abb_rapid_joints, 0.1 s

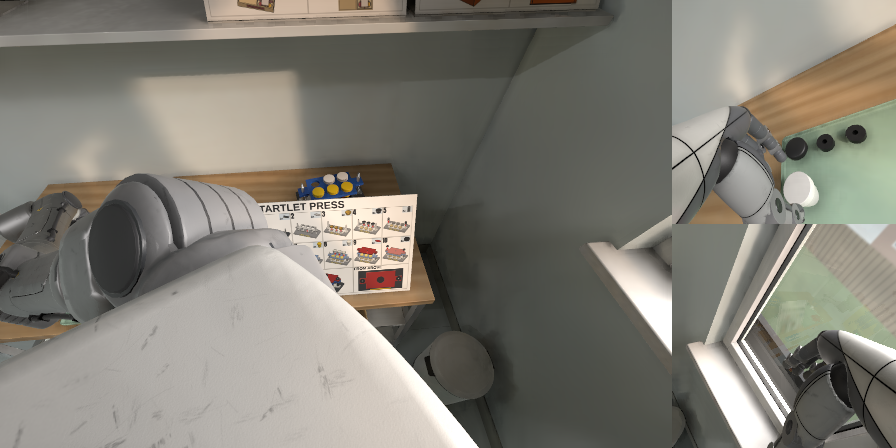R joints 90 74 -41 103 -95 101 -132, 543 -240 679, 0 0 -100, 100 0 0, 104, tips 9 -10 133, 25 112 135, 7 113 135, -11 113 131. L joints -49 36 58 51 73 -37 -13, -270 868 84, 1 0 -100, -12 -99 0, 34, tips 13 -16 134, 16 -86 136, 7 -47 80, -11 -43 71. Torso joints 897. Base. Head 58 53. Camera 90 64 788, 32 51 -80, 84 -54 0
T_ROB_R: MoveAbsJ [89.9,74.2,-40.8,103.2,-95.1,100.9,-131.8], vmax, fine, tool0;
T_ROB_R: g_MoveTo 103.7;
T_ROB_R: Set_thumb [8.8,-9.9,133.1];
T_ROB_R: Set_index [24.9,112.3,134.9];
T_ROB_R: Set_middle [6.5,112.7,135.3];
T_ROB_R: Set_ring [-11.4,113.1,131.3];
T_ROB_L: MoveAbsJ [-49.0,36.4,58.4,50.9,73.4,-36.9,-12.7], vmax, fine, tool0;
T_ROB_L: g_MoveTo 34.4;
T_ROB_L: Set_thumb [12.9,-15.9,134.1];
T_ROB_L: Set_index [16.4,-85.6,135.7];
T_ROB_L: Set_middle [7.0,-47.4,79.8];
T_ROB_L: Set_ring [-10.8,-43.4,71.0];
Set_torso [897.5];
Set_base [0.0,0.0,0.0];
Set_head [57.6,52.8];

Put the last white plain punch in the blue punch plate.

T_ROB_R: MoveAbsJ [89.9,74.3,-40.8,103.2,-95.1,100.9,-131.9], vmax, fine, tool0;
T_ROB_R: Set_ring [-11.4,113.0,131.4];
T_ROB_L: MoveAbsJ [-48.2,36.9,57.9,48.9,72.7,-36.3,-12.4], vmax, fine, tool0;
T_ROB_L: Set_thumb [12.8,-15.6,134.1];
T_ROB_L: Set_index [16.4,-85.5,135.7];
T_ROB_L: Set_middle [7.0,-47.6,79.3];
T_ROB_L: Set_ring [-10.8,-43.3,70.4];
